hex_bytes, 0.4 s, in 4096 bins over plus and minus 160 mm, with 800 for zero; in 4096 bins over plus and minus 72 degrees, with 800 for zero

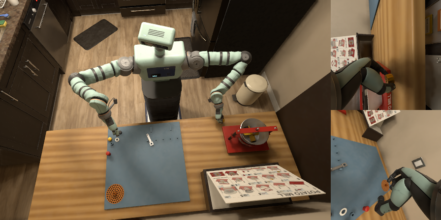R -291 920 311, -14 99 -4, 51 3 -86, 28, tips 13 12 90, 13 67 92, 5 36 62. L 396 1175 470, 59 78 -21, 33 0 94, 13, tips 13 -21 104, 13 -56 105, 5 -37 57. Base. Camera 1207, -1 90 43, 100 1 0

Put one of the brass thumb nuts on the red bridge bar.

800800800800800800A7980080080080080080080080080088A68E7077D09BF7A2FFF8008008008008008008017FF7EC800800800
